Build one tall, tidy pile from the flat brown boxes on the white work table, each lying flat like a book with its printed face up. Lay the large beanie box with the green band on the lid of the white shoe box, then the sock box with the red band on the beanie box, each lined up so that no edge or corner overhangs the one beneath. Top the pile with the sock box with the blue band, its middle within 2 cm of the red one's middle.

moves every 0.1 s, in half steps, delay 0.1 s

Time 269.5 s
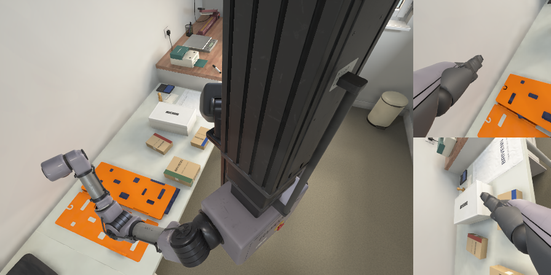C550 R502748470400495500497563578028t556604574i530641600m505653602r480645598l456620589e603761391 L356707378500600500562500422028t555396574i530360601m505347602r480355597l455377584e410722329

R478546459425506520500
R479540457431506515500
R478536456434504512500
R478532456440502510500
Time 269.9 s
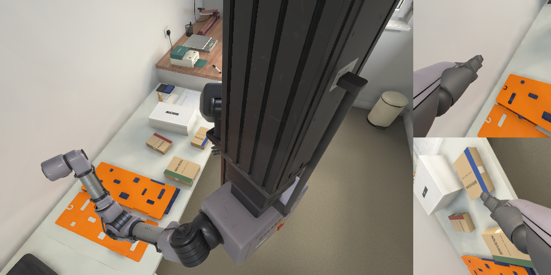C550 R497758462402483511488594532028t556604574i530641600m505653602r480645598l456620589e598764386 L356707378500600500562500422028t555396574i530360601m505347602r480355597l455377584e410722329

R480528459447502509500
R483522462454500505500
R486520465459500504500
R487514469464500504500
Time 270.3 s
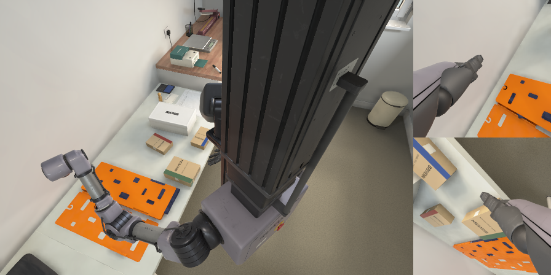C550 R493764453403483518482598493028t556604574i530641600m505653602r480645598l456620589e594766382 L357707378500600500562500422028t555396574i530360601m505347602r480355597l455377584e410722329

R489512472470500502500
R492508478477498501500
R494506484484498500500
R497504490490498501500
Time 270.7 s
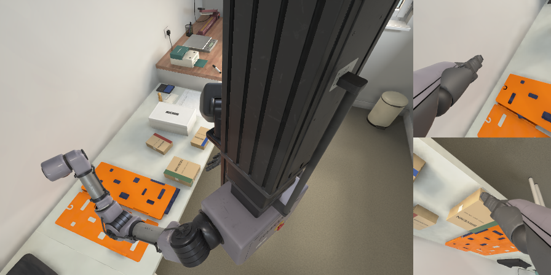C550 R491766447403486521480594473028t556604574i530641600m505653602r480645598l456620589e592767380 L357707378500600500562500422028t555396574i530360601m505347602r480355597l455377584e410722329

hold
hold
hold
R493500495 L501504504
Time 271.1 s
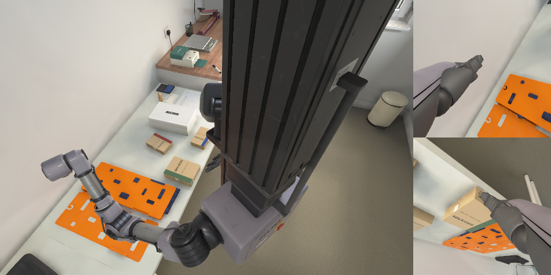C550 R491767447403486521480593470028t556604574i530641600m505653602r480645598l456620589e592767380 L357707378500600500562500422028t555396574i530360601m505347602r480355597l455377584e410722329

R485500489 L502508511502500496500
R470500478 L504520526501498489500
R458500470 L507532539503496482500
R460498471 L513546555503496476500
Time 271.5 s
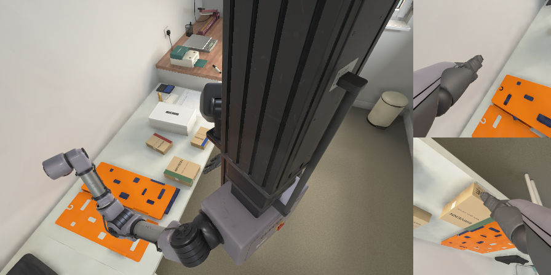C550 R486767443403486521480593470028t556604574i530641600m505653602r480645598l456620589e585769375 L357710382506600501563497423028t555396574i530360601m505347602r480355597l455377584e411722331

R469500476499502498500 L519554565502494472500
R484500487 L526558570502494472500
R496500495500500500500 L531560570501496473500
L537560571499496472500
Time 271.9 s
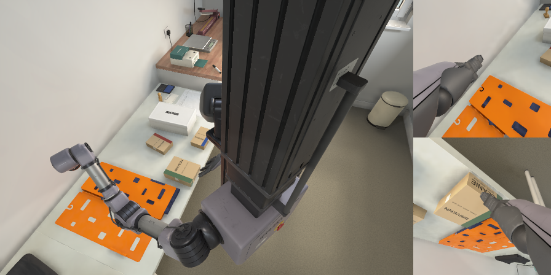C550 R481766439403487522480593470028t556604574i530641600m505653602r480645598l456620589e571770366 L363722396527596503564485425028t555396574i530360601m505347602r480355597l455377584e415723340

R501500502 L543560571498494473500
L547560570497494471500
L551558569495496473500
L557556567493496474500
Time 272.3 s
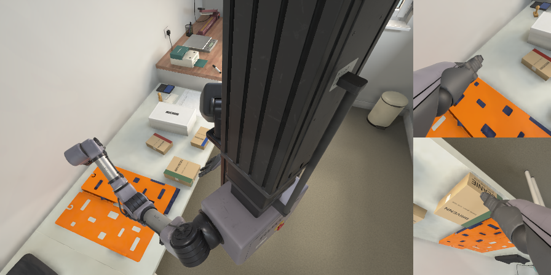C550 R481766439403487522480593470028t556604574i530641600m505653602r480645598l456620589e571770366 L373734411547588502562469428028t555396574i530360601m505347602r480355597l455377584e421723349

L563556564493496474500
L569556562492496475500
L571554558492496478500
L579554559490498477500
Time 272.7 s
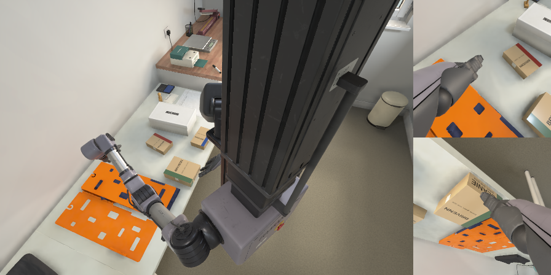C550 R481767439403487522480593470028t556604574i530641600m505653602r480645598l456620589e571770366 L388746425563578499556453432028t555396574i530360601m505347602r480355597l455377584e428722357

L581550552489498478500
L587548549487498479500
L591550548486498480500
L593548541486500480500
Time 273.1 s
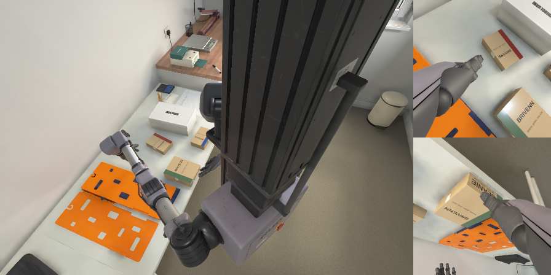C550 R481767439403487522480593470028t556604574i530641600m505653602r480645598l456620589e571770366 L407757437575565493548438438028t555396574i530360601m505347602r480355597l455377584e437721365

L595544537484500482500
L598544532484500482500
L594538527484500485500
L581532520487500488500i500497496
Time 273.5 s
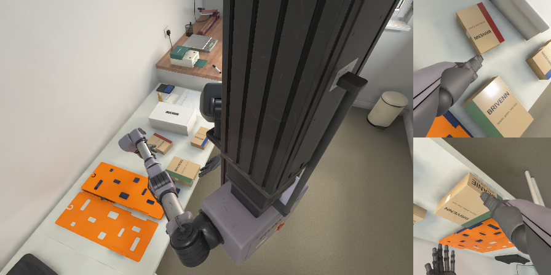C550 R481766439403487522480593470028t556604574i530641600m505653602r480645598l456620589e571770366 L428766444584552486538425446028t555396574i530360601m505347602r480355597l455377584e445719371

L561522513491500492500
L536514506493500495500
L515506503
L503500503
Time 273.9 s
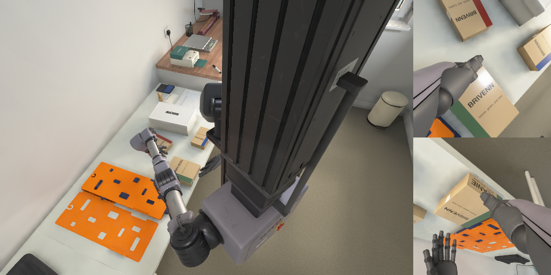C550 R481767439403487522480593470028t556604574i530641600m505653602r480645598l456620589e571770366 L440771446587546482533419451028t555396574i530359601m505347602r480355597l455377584e451717375

hold
hold
R497502500 L497502500500502500500
R493506501 L497506500
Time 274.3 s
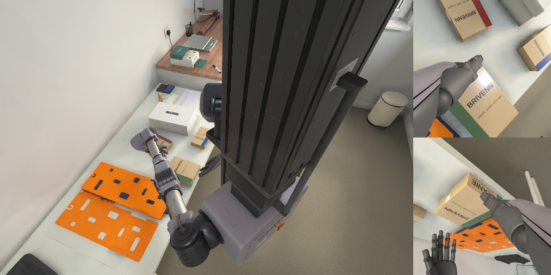C550 R481767439403487522480593470028t556604574i530641600m505653602r480645598l456620589e571770366 L440771447587547482533419451028t555396574i530359600m505347602r480355597l455377584e451717375

R488516505 L500516500
R487528506 L504528499
R485540505 L509540495
R485546505 L512544492
